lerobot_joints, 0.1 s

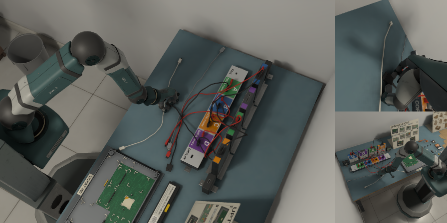R joints 39 53 117 -31 -31, 462 -326 -2, -8 -33 -94, 97 -25 0, 9, tips 18 29 107, 18 63 108, 7 44 66. Torso joints 683. Base. Camera -136 -764 1431, 35 28 -89, 49 -87 -7
{"j1.pos": 38.6, "j2.pos": 52.8, "j3.pos": 117.2, "j4.pos": -31.3, "j5.pos": -30.9, "grip.pos": 10, "thumb_x.pos": 17.7, "thumb_y.pos": 29.5, "thumb_z.pos": 106.6, "index_x.pos": 17.7, "index_y.pos": 63.4, "index_z.pos": 107.6, "middle_x.pos": 6.5, "middle_y.pos": 44.1, "middle_z.pos": 66.2, "t1.pos": 683.0, "forward.pos": 0.0, "left.pos": 0.0, "turn_left.pos": 0.0}

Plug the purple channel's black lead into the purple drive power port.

{"j1.pos": 38.6, "j2.pos": 52.9, "j3.pos": 117.1, "j4.pos": -31.3, "j5.pos": -31.0, "grip.pos": 8, "thumb_x.pos": 17.2, "thumb_y.pos": 30.4, "thumb_z.pos": 105.5, "index_x.pos": 18.7, "index_y.pos": 60.4, "index_z.pos": 106.6, "middle_x.pos": 6.5, "middle_y.pos": 44.2, "middle_z.pos": 66.9, "t1.pos": 682.9, "forward.pos": 0.0, "left.pos": 0.0, "turn_left.pos": 0.0}
